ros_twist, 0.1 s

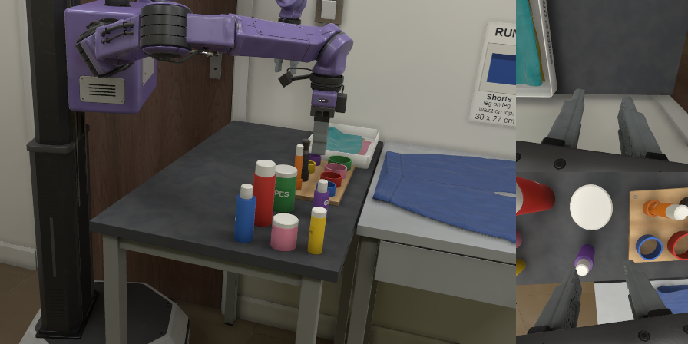R 552 -364 158, 0 0 -100, 19 98 0, 50. L 517 244 212, 0 0 -100, -88 47 0, 40. Base. Camera 368 -1539 517, 5 94 -34, 100 -2 7

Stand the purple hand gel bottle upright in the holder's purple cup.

right_twist: {linear: {x: 0.024, y: -0.052, z: -0.134}, angular: {x: 0.00, y: 0.00, z: 0.00}}
right_gripper: {position: 0.050}
left_twist: {linear: {x: 0.000, y: 0.000, z: 0.000}, angular: {x: 0.00, y: 0.00, z: 0.00}}
left_gripper: {position: 0.040}
cmd_vel: {linear: {x: 0.000, y: 0.000}, angular: {z: 0.00}}
